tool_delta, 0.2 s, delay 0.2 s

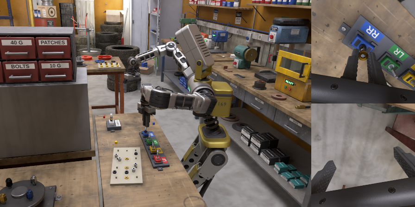R -147 626 1860, 0 100 0, -76 0 -65, 110. L -31 673 1396, 0 100 0, 62 0 -78, 18. Base. Camera 757, 1 36 93, 100 -4 0

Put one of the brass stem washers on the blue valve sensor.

R500500500 L500500526500500500483 B500500500
